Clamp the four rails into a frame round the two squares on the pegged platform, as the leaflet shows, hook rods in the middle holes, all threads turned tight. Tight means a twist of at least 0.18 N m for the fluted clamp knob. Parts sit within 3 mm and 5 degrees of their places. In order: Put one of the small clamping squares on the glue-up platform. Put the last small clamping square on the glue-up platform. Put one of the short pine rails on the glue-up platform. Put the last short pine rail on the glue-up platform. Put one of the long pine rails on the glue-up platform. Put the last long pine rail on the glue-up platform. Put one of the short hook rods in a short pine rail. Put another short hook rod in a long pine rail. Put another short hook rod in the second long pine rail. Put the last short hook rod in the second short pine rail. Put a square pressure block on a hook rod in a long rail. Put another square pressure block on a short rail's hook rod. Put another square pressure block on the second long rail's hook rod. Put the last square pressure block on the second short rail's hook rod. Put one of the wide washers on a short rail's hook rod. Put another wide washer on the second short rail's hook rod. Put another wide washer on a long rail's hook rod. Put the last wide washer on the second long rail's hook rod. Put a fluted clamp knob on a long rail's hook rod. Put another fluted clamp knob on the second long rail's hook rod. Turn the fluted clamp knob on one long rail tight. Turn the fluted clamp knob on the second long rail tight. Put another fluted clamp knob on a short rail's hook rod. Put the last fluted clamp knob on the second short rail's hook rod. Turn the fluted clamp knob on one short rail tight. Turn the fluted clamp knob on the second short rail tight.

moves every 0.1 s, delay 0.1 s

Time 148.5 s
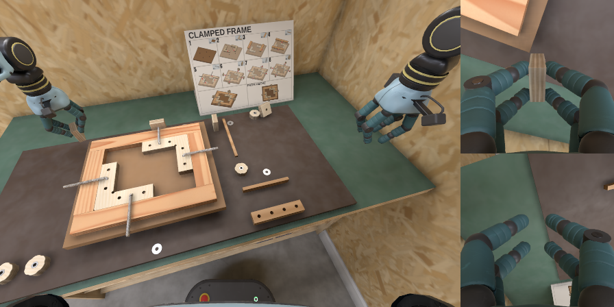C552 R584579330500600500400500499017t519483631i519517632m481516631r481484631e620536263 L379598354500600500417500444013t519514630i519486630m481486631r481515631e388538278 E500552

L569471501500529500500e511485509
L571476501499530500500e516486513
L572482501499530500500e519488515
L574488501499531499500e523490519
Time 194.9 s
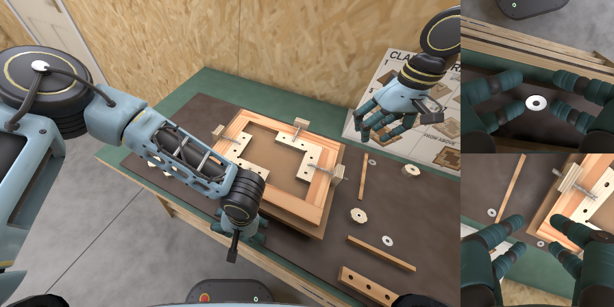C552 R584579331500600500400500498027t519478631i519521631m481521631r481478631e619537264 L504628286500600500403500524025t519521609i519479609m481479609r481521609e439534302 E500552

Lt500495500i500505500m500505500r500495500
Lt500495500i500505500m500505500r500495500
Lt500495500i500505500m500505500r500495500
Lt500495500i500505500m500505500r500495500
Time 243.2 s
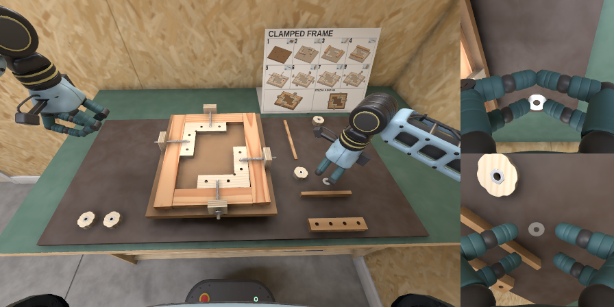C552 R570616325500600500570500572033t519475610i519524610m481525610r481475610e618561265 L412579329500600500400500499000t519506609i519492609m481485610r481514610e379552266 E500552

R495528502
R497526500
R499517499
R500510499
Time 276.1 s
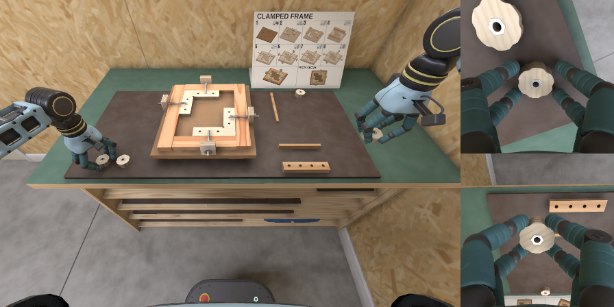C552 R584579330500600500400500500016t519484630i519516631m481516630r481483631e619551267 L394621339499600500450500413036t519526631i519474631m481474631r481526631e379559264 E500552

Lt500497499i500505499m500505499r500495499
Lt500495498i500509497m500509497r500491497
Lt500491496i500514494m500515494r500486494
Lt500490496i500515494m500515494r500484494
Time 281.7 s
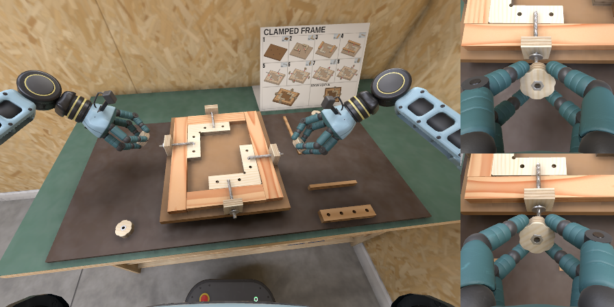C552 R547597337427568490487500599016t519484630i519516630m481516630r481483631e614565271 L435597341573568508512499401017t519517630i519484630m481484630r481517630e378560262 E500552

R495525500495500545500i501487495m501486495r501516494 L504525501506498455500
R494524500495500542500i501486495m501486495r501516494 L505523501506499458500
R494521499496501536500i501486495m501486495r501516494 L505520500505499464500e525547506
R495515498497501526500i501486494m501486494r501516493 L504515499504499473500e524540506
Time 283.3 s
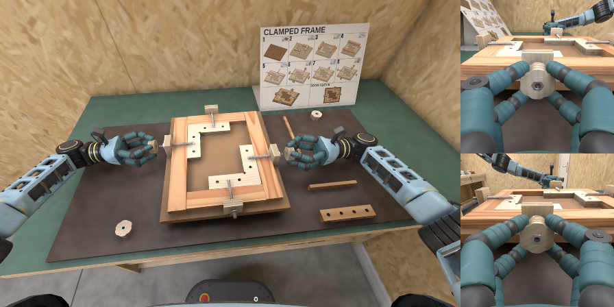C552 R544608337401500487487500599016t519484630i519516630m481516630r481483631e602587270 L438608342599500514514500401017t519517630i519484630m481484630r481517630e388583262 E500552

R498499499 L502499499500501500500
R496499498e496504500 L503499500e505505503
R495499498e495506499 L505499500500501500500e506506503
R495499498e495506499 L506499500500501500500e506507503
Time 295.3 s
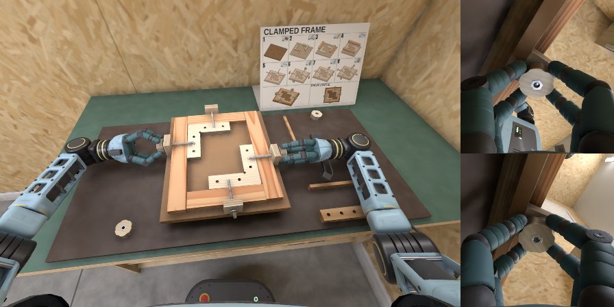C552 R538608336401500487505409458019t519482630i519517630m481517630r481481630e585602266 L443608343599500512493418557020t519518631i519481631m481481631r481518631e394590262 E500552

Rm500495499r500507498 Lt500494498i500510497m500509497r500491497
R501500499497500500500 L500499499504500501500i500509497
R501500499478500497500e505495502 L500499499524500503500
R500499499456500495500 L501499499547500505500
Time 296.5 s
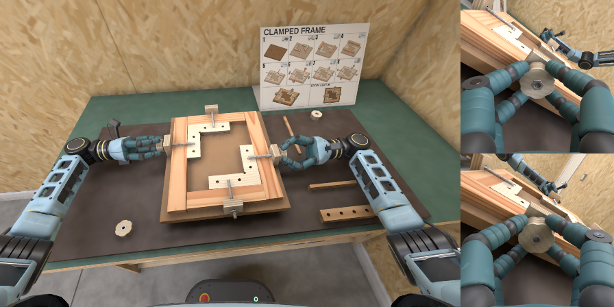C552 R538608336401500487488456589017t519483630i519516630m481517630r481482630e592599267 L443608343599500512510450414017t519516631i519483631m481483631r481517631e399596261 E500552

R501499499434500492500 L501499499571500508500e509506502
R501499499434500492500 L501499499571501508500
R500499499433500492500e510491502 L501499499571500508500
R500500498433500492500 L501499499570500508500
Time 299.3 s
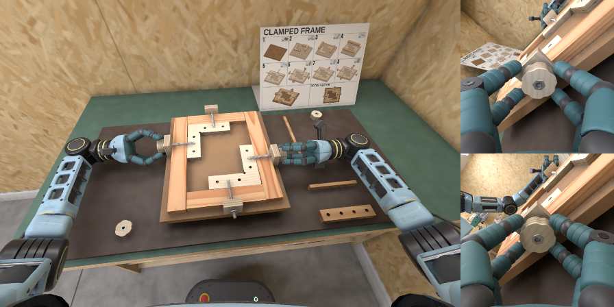C552 R538608336401500487490563577027t519478630i519521631m481522630r481478630e596595267 L443608343599500512509562422034t518525631i519475631m481475631r481525631e405600262 E500552

R500499499566500508500t500498500i500503500m500502500r500498500 L500499499430500492500
R499499499566500508500t500498501m500502501 L500500498430500492500
R500499499567500508500r500499501 L499500498430499492500
R500499498567499508500 L500500499430500492500
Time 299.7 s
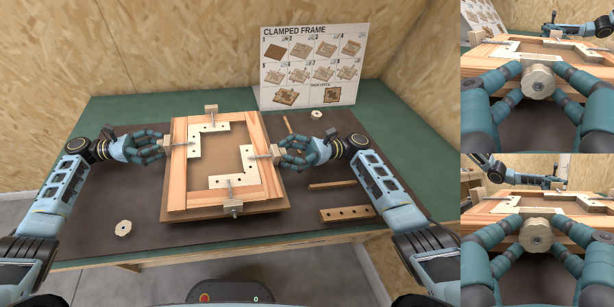C552 R538608336401500487488486598032t519476631i519524631m481524631r481476630e593597267 L444608343599500512511481403033t518525631i519475631m481475631r481525631e401597261 E500552

R500499499566499508500e491504502 L500499499429500492500
R500500499566500508500 L500499499429500492500
R500500499566500508500 L500499499430500493500e489489501
R500500499566500508500 L500499499430500493500
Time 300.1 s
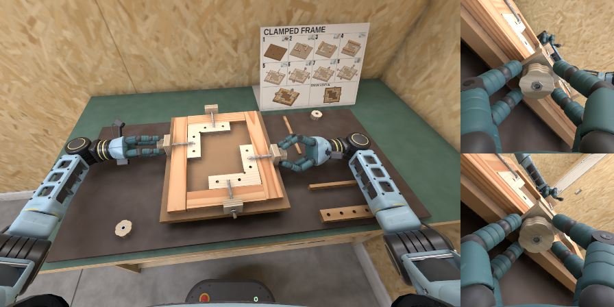C552 R538608336401500487493418557033t519475631i519524631m481524631r481476631e590600266 L443608343599500512505412452033t518524631i519475631m481475631r481525631e399595261 E500552

R500499499566500508500 L500499499430500492500
R500499499566500508500 L500500498429499492500
R500499499558500507500t499510500i500491501m500494500r500506500 L500499499438499493500t500490500i500510500m500509500r500490500
R500499499537500505500t499511500i500490501 L500499499461500496500t500497499i500505499m500504499r500495499
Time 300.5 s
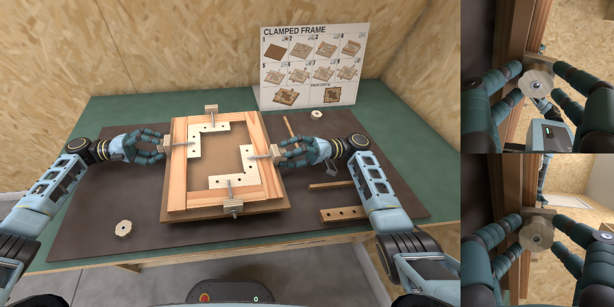C552 R538608336401500487501401490033t519475631i519524631m481524631r481476631e587602266 L443608343599500512497403526033t518524631i519475631m481475631r481525631e395592261 E500552

R500500499517500502500t500505500i500494500r500506500 Lt500498500i500503500m500502500r500497500
Rt500498500i500495500r500506500 Lt500495500m500502500r500495500
Rt500503499i500495498m500494498r500505498 L500499499499500500500t500496500m500499500
Rt500508497i500491496m500490496r500510496 Lt500495500r500495500
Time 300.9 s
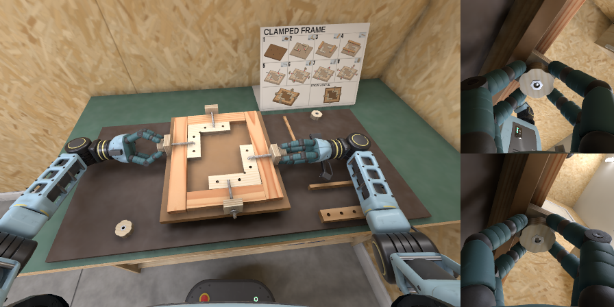C552 R538608336401500487505409458020t519482631i519518632m481520632r481480632e585602266 L443608343599500512493418557023t518519631i519480631m481479631r481519631e394591262 E500552

R500499498i500490496r500510496 Lt500499499i500506498m500505498r500497498
Rm500491497 Lt500496498i500512496m500512497r500493497
L501500498t500494497i500516494m500516495r500489495
Li500513496m500513496
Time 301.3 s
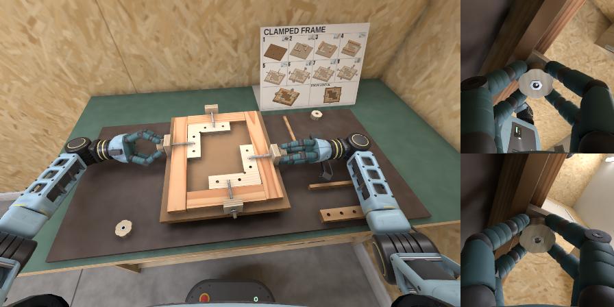C552 R538608336401500487505409458016t519484631i519516631m481518631r481482631e585602266 L443608343599500512493418557018t519516631i519482631m481481630r481517631e394591262 E500552

R501499499492499499500 L501499499509500501500r500488495
R501499499471499497500e506495502 L501499499532500504500
R500499499451500494500 L501499499553500506500t500494498
R500500499438500492500 L501499499566500507500e507507500
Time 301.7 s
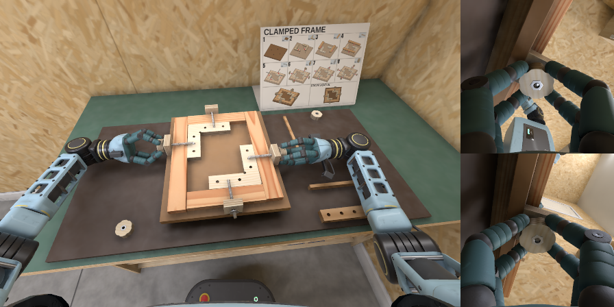C552 R538608336401500487503403477016t519484631i519516631m481518631r481482631e586602267 L443608343599500512496408538017t519516630i519483630m481482630r481516630e395591261 E500552

R501500499435500492500t499507498i500489496m500490497r500510497 L501499499570500508500
R501499499434500492500i500487495m500488496r500512496 L500499499570500508500
R500499499434500492500t500508498 L500499499570500508500
R500499499434500492500t500508497e509492502 L500499499571500507500
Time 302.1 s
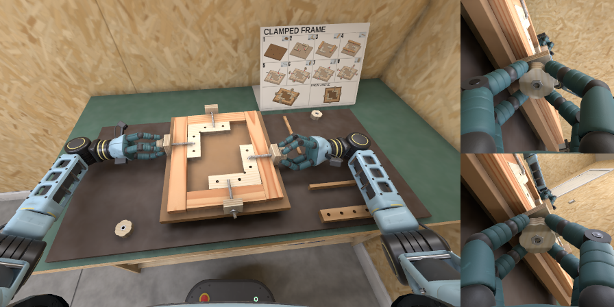C552 R538608336401500487493416553016t519484631i519516631m481518631r481482631e589600267 L443608343599501512506410456017t519516630i519483631m481482630r481516630e397594261 E500552

R501500499434500492500 L501499499571500507500
R501500499434500492500m500488496 L501499499571500508500
R501500499433500492500 L501500499571500508500
R500499498433500492500 L501499498571500508500e508505502
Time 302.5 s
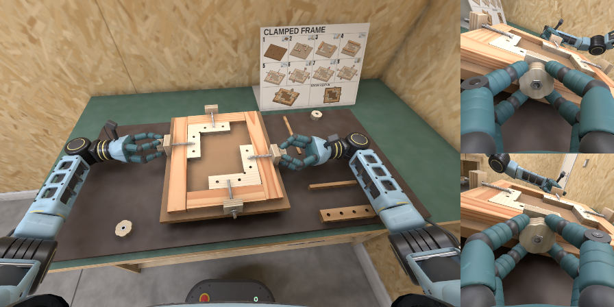C552 R538608336401500487487482597015t519484631i519516631m481518631r481482631e592598267 L443608343599500512512476404017t519516630i519483631m481482630r481516630e401597261 E500552

R500499499434500491500 L501499499570500508500
R500499499434500491500 L501499499570500508500
R500499499434500492500e510491502 L500499499571501508500
R501500499434501492500 L500499499571501508500
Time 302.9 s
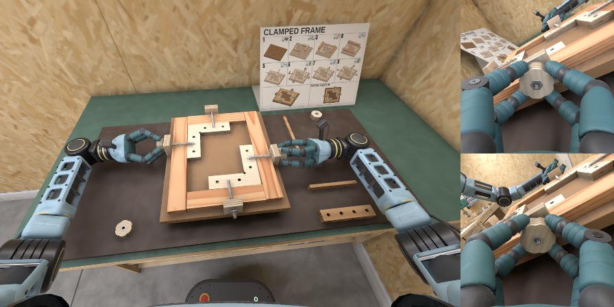C552 R537608336401500486489560580015t519485630i519516631m481518631r481482631e595596267 L444608343599500512510559420017t519516630i519483631m481482630r481516630e404599261 E500552

R501500498434500492500 L500499499571500508500
R500499499434500492500 L501499499571500508500
R500499499434500491500 L501499498571500508500e507502502
R500499499434500491500 L500499499570500508500
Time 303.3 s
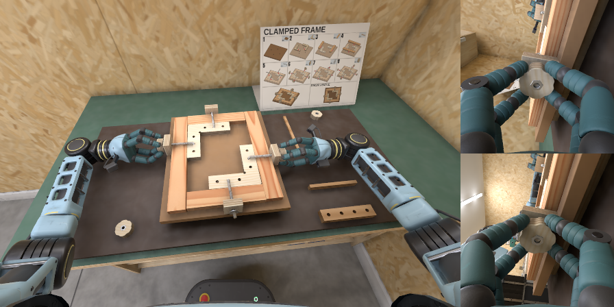C552 R537608336401500487498599511015t519485630i519516631m481518631r481482631e598593268 L444608343599500512501600494017t519516630i519483631m481482630r481516630e408601262 E500552

R501499499442500492500 L500500499561500507500
R501499498463500495500 L500500499539500505500
L501499499518500503500
L501499499505500501500
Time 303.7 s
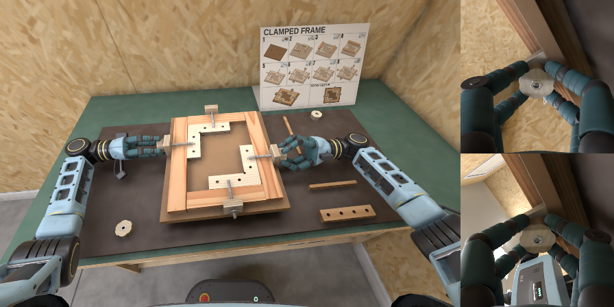C552 R537608336401500487507587452015t519485630i519516631m481518631r481482631e600590269 L444608343599500512493583555017t519516630i519483631m481482630r481516630e410602263 E500552

hold
hold
L500499499
R500500499
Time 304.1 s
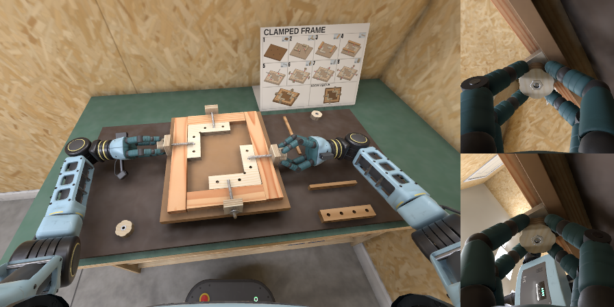C552 R537608336401500487507587451015t519485630i519516631m481518631r481482631e601590269 L444608343599500512493582557017t519516630i519483631m481482630r481516630e410602263 E500552

Rt500505499i500491497m500492498r500508498 Lt500496499i500508498m500507498r500492498
R500500499501500500500t500501500i500498500m500498500r500502500 L500499499499500500500t500499500i500502500m500502500r500498500
R501499499508500501500t500498500i500502500m500502500r500498500 L500499499492500499500t500502500i500498500m500498500r500502500
R500499499527500504500t500497500i500504500m500504500r500496500e498502501 L500499499471500497500t500504500i500496500m500496500r500503500
R500499499547500506500t500493500i500507500m500506500r500494500 L500500499450500495500t500506500i500495500m500494500r500506500
R500499499560500508500t499492500i500507500m500507500r500493500 L500500498436500493500t500507500i500494500m500494500r500507500
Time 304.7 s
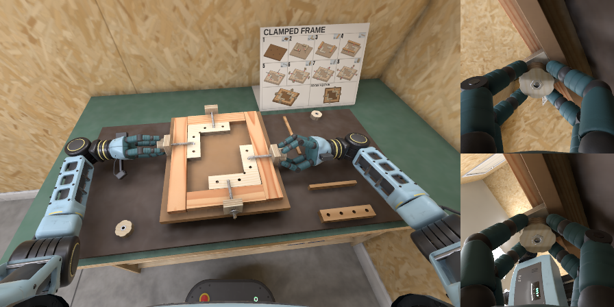C552 R537608336401500487505592461020t519483631i519518631m481520631r481480631e600590269 L443608343599500512494588546021t519518630i519481631m481480631r481519631e409602263 E500552

R500499499565500508500t499495500m500505500r500497500 L500499498432500492500i500496500m500497500r500505500
R500500498566500508500i500502500m500501500 L500499499430500492500t499502500i500498500e491494499
R500499499566500508500m500499500 L500499499430500492500
R500500499566500508500 L500500499430500492500
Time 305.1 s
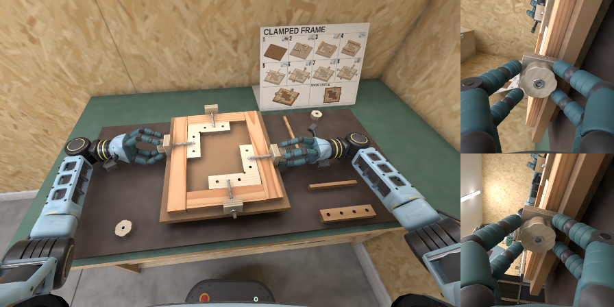C552 R538608336401500487496594535033t518476631i519525631m481526631r481475631e598593268 L444608343599500512504595468033t519525631i519476631m481476631r481524631e407601262 E500552

R500499499566500509500e491507500 L500500499430500492500
R500500499566500509500 L500499499429500492500
R499499499566500508500 L500499499429500492500
R499499499566500508500 L500499499429500492500e489492499
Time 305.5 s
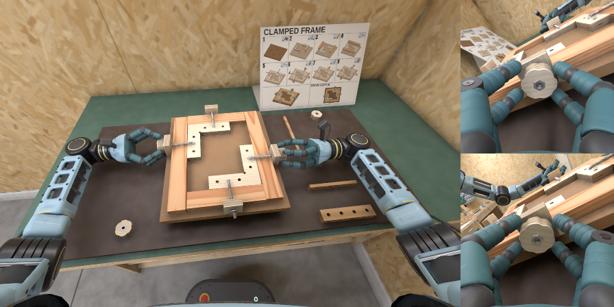C552 R538608336401500487488538592033t518476631i519525631m481525631r481475631e595596267 L444608343599500512511536407033t518525631i519476631m481476631r481525631e404599262 E500552

R500499499566500508500 L500500499430500492500
R500500498566500508500 L500500498430500493500
R500500499566500508500e491504501 L500500498430500493500
R500499499566499508500 L500499499430500493500
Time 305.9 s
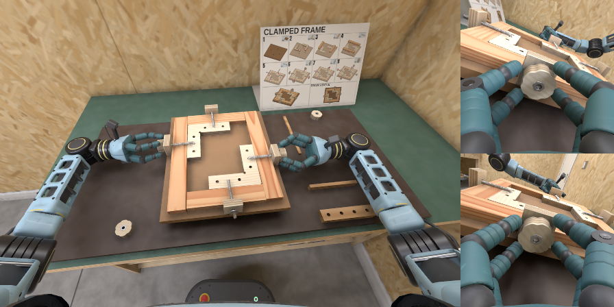C552 R538608336401500487489459590033t518476631i519525631m481525631r481475631e591599266 L444608343599500511510452413033t518525631i519476631m481476631r481525631e400596261 E500552

R500499499566499508500 L500499499430499492500
R500499499567500508500 L500499499429499492500
R500500499567500508500 L500499499429500492500
R500500499566500508500 L500499499430500492500e490489503
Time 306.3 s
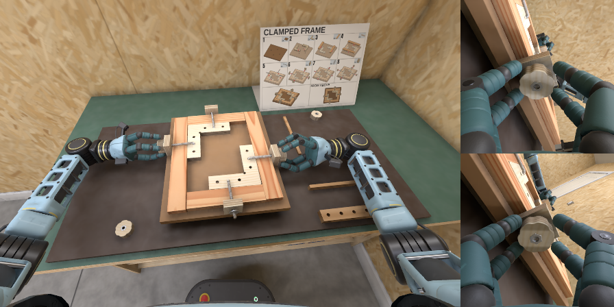C552 R538608336401500487496405532033t518476631i519525631m481525631r481475631e588601267 L444608343599500512502402481033t518525631i519476631m481476631r481525631e397594261 E500552

R500500499559500507500t500508500i500494500m500492500r500509500 L500500499437500493500t500493500i500508500m500507500r500492500
R500499499539500505500t500510500m500489500r500511500 L500500499458500496500t500499500i500503499m500502500r500497499
Rt500505500i500494500m500495500r500505500 Li500501500m500500501r500499500
Rt500498500i500494500m500500499 Lt500496500i500505500m500504500r500495500
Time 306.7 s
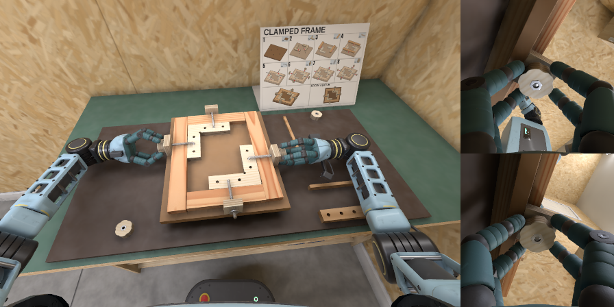C552 R537608336401500487505407462024t518481631i519521631m481520631r481481631e585602267 L444608343599500512493416553025t518521631i519479631m481479631r481521631e394591262 E500552

R500500499501500500500t500502499i500496498m500495498r500504498 Lt500496500i500504500r500496500
Rt500507498i500493497m500490497r500510497 Lm500505500r500496500
Rt500509497i500493497m500489497r500512496 Lt500496500i500499500m500500501r500501500
Rt500507498 Lt500498500i500505499m500504499r500496499
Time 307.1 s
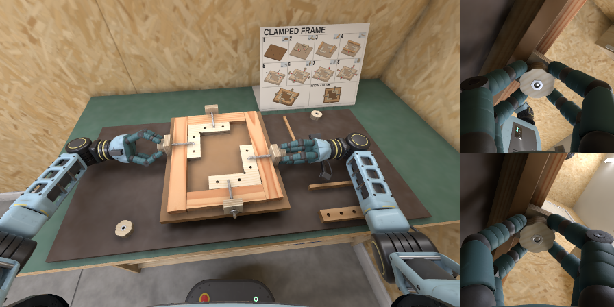C552 R537608336401500487506409458021t518482631i519518631m481519631r481481631e585602267 L443608343599500512493418557022t518519631i519481631m481481631r481519631e394590262 E500552

R501499498i500492497 Lt500495498i500510497m500509497r500490497
Lt500495498i500512496m500511496r500489497
R501499499493500499500 L501499499507500501500t500496498i500509497m500509497r500492497
R501499499473500497500e506496501 L501499499529500503500i500509497
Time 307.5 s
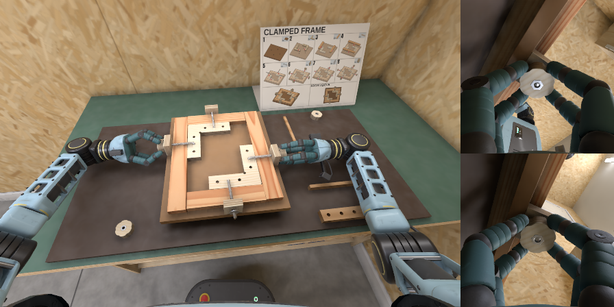C552 R537608336401500487506409458019t519483630i519518631m481518631r481483631e585602267 L444608343599500512493418557019t518517630i519483631m481482631r481517631e394590262 E500552

R500499499453500494500 L501499499551500506500
R500499499440500493500t500506498i500490497m500489497r500512496 L500499498565500507500t500495499i500510497m500509497r500491497
R500499499435500492500t500507498i500489497m500488496r500513496 L501499498569500508500t500494498i500511496m500510496r500489496
R501500498434500492500t500508497i500488496m500487495r500514495 L500499499570500507500t500493498i500512496m500511496r500488496
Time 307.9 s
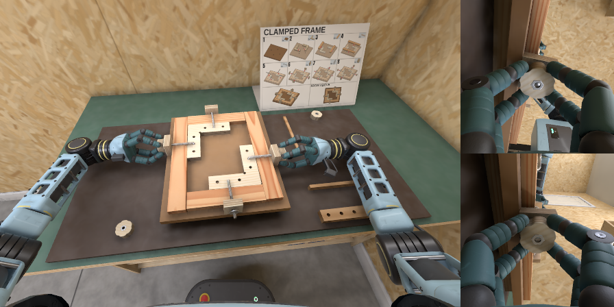C552 R537608336401500487499400503018t519484630i519518631m481518631r481483631e587601266 L444608343599500512499401511018t518517630i519483631m481483631r481517630e396593261 E500552

R501499498434500492500e510494501 L501499499571500507500
R501500499434500492500r500513495 L501499499571500508500
R500499499434500492500t499507498m500487496 L501499499571500508500e508506501
R500499499434500492500 L501499499571500508500
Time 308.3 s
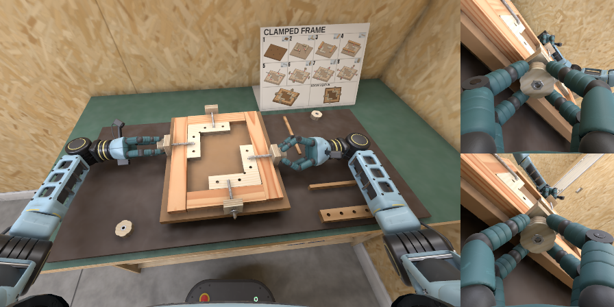C552 R537608336401500487490434575017t519485630i519518631m481517631r481484631e590599266 L444608343599500512508428431018t519517630i519483631m481483630r481517630e399596261 E500552

R500499499434500492500 L500499499571500508500
R501499499434500492500 L500499499571500508500
R500500499433500492500e510491502 L500499499570501508500
R500500499433500492500 L501499499570501508500
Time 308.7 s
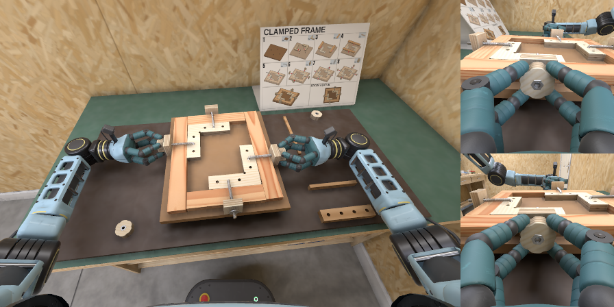C552 R537608336401500487487510599017t519485630i519518631m481518631r481484631e593597267 L444608343599500512512507401018t519517630i519483631m481483630r481517630e402599261 E500552

R500499499434500492500 L501499499571501508500
R500499499434500492500 L500499499571500508500e508503502
R500499498434500491500 L500499498571500508500
R500499499434500491500 L500499499570500508500
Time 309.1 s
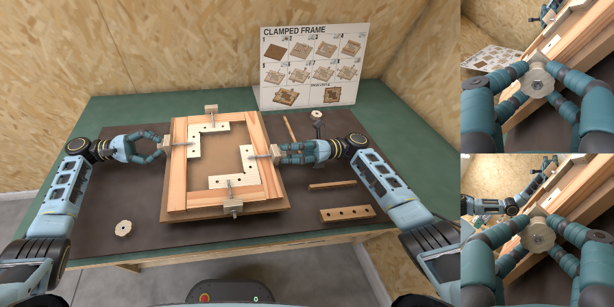C552 R537608336401500486492580560017t519485630i519518631m481518631r481484631e596594268 L444608343599500512507581441018t519517630i519483631m481483630r481517630e406601262 E500552

R500500498434500491500 L500499499571500508500
R501499499434501492500 L501500499571500508500
R500499499441501492500e508491503 L501500499564500507500
R500499499461500495500 L500499499542500505500
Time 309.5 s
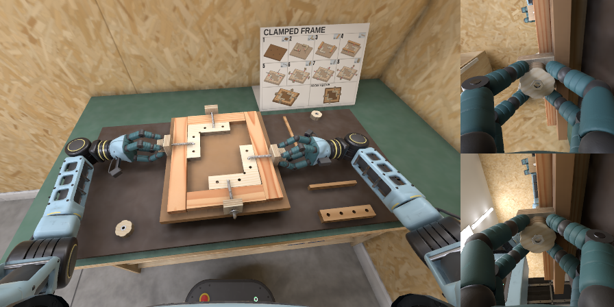C552 R537608336401500487502598483017t519485630i519518631m481518631r481484631e599592268 L444608343599500512497597524018t519517630i519483631m481483630r481517630e409602262 E500552

L500499499
hold
hold
hold
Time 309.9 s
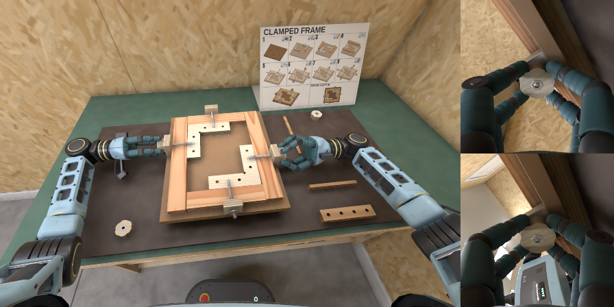C552 R537608336401500487506587451017t519485630i519518631m481518631r481484631e600590269 L444608343599500512493582557018t519517630i519483631m481483630r481517630e410603263 E500552

hold
Rt500504499i500493498m500492498r500507498 L500499499499500500500t500497499i500507498m500506498r500494498
R500500499505500500500t500501500i500499500m500499500r500501500 L500499499495500500500t500499500i500501500m500501500r500499500
R500500499523500503500t500498500i500502500m500502500r500498500 L500499499476500497500t500502500i500498500m500498500r500502500
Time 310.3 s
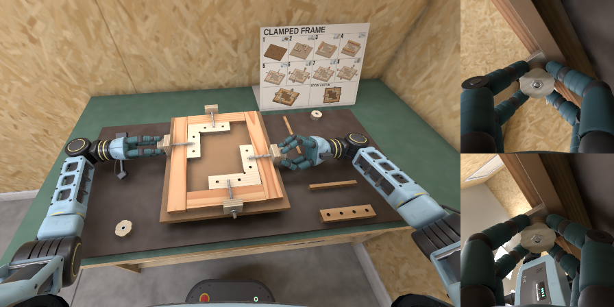C552 R537608336401500487506587451017t519485630i519518631m481518631r481484631e600590269 L444608343599500512493582556018t519517630i519483631m481483630r481517630e410603263 E500552

R500500499543500505500t500496500i500504500m500504500r500496500 L500499499454500495500t500504500i500496500m500496500r500504500e492496500
R500499499558500507500t500493500i500506500m500506500r500493500 L500499499438500493500t500505500i500495500m500495500r500505500
R500499498564500508500t499492500i500506499m500506499r500493499 L500499499432500492500
R500499498566500509500i500503500r500496500e493508499 L500499499430500492500
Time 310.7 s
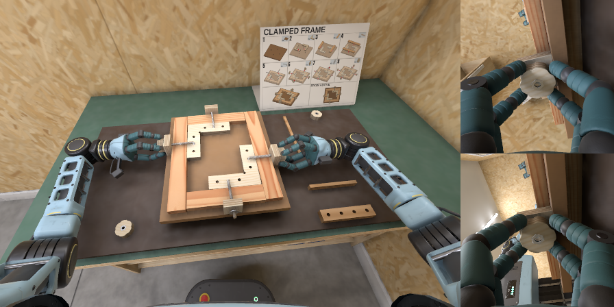C552 R537608336401500487501600491025t519480631i519522631m481522631r481479631e599591268 L444608343599501512498599515026t519521631i519479631m481480631r481521631e408602262 E500552

R500499499566500509500t500498500m500501500 L500500498430500492500i500498500
R500500499566500508500 L500500498430500492500m500499500r500501500
R500500499566500508500 L500499499430500492500t500501500m500499500r500501500e490493500
R500499499567500508500 L500499499429500492500i500499500m500499500
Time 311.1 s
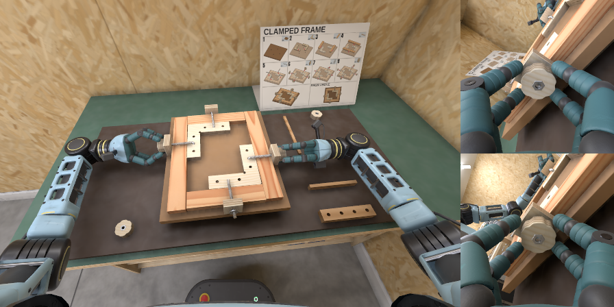C552 R537608336401500487491575566034t519475631i519525631m481525631r481475631e597594267 L444608343599500512507575435030t519523631i519477631m481477631r481523631e406600262 E500552

R500499499566500508500 L500499499429500492500m500499500r500501500
R499499499566500508500 L500500499429499492500m500499500
R499499499566500508500e491505501 L500500499430500492500
R500500498566500508500 L500499499430500492500
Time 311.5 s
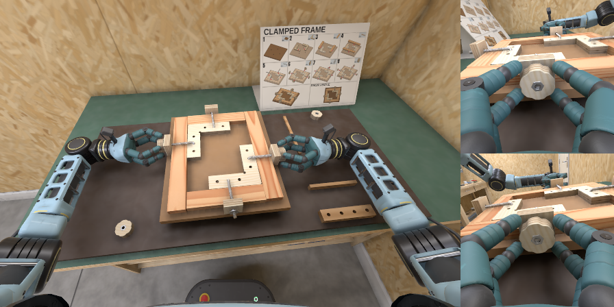C552 R537608336401500487487503599033t519476631i519525631m481525631r481475631e593597267 L444608343599500512512498401032t519524631i519476631m481476631r481524631e402598261 E500552

R500500499566499508500 L500499499430500492500
R500500499566499508500 L500500498429500493500e489491500
R500499499567499508500 L500500499429500493500
R500499499567500509500 L500499499430500492500
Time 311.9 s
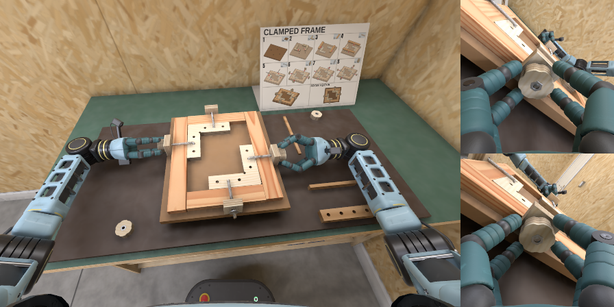C552 R537608336401500487491429570033t519476631i519525631m481525631r481475631e590600267 L444608343599500511507422438032t519524631i519476631m481476631r481524631e399596261 E500552

R500499499566500509500 L500499499430499492500
R500500499566500508500e493503501 L501500498430499492500
R500500498562500507500t500505501i500494500m500494500r500506500 L500500498433500493500t500495500i500506500m500505500r500494500
R500499499544500505500t500502500i500498499m500497499r500502499 L500499499453500495500t500499500i500503500m500502500r500498500
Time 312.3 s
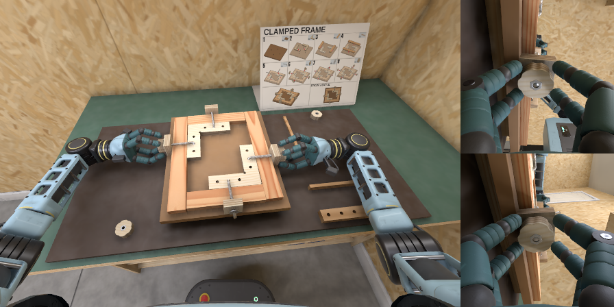C552 R537608336401500487501400496033t519476631i519525631m481525631r481475631e586602267 L444608343599500512498402519032t519524631i519476631m481476631r481524631e396593261 E500552

R500499499t500504499i500492498m500492498r500508498 Lt500496499i500508498m500507498r500493498
R500499499507500501500t500505500i500495500m500495500r500505500 Lt500496500i500505500m500504500r500495500
Ri500497501r500504501
Rt500499501i500502501m500501501r500499501 Li500498501m500503501r500502501
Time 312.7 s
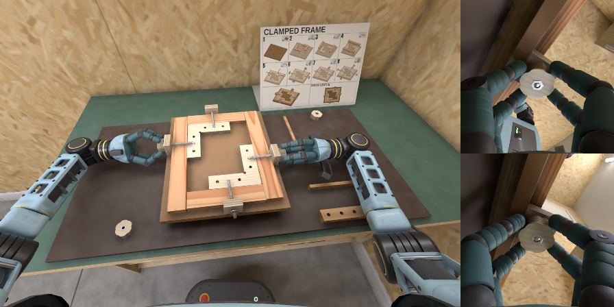C552 R537608336401500487505409458024t519480631i519519630m481519630r481481630e585602267 L444608343599500512493418557022t519520630i519481630m481481630r481519630e394591261 E500552

Rt500501499i500496499m500496499r500504499 Lt499500500i500502499m500501500r500499500
Rt500504497i500490496m500491496r500509496 Lt500497499i500508497m500506498r500493498
Rt500508497i500487495m500488495r500512495 Lt500494498i500514495m500511496r500488496
Lt500493497m500512495r500488495
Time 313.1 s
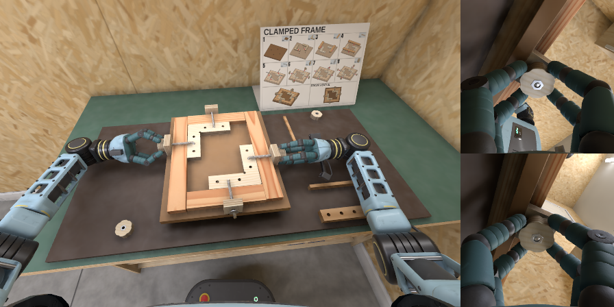C552 R537608336401500487506409458021t519481631i519518631m481517631r481482631e585602266 L444608343599500512493418557021t518519631i519482631m481482631r481519631e394591261 E500552

R501499499496500500500 L501499499504500501500m500511496r500489496
R501499499477500497500i500491497m500491497 L501499499524500503500
R501499499456500494500 L501499499547500505500e505504501
R501500499441500493500 L501499498563500507500
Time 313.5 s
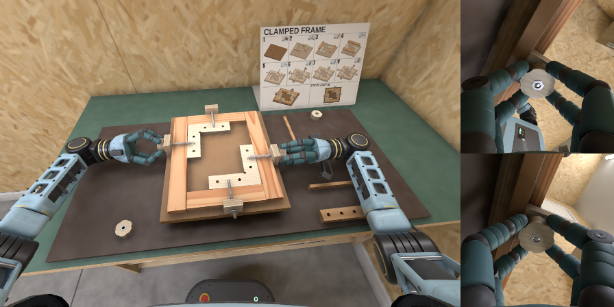C552 R537608336401500487505406466019t519482630i519517630m481516630r481483630e586602266 L444608343599500512494413550018t519517630i519484630m481483630r481517630e395592261 E500552

R501500499436500492500 L501499498569500508500
R501500499434500492500 L500499499570500508500
R501499499434500492500e510493501 L500500499571500508500
R501500499434500492500 L501500499571500508500
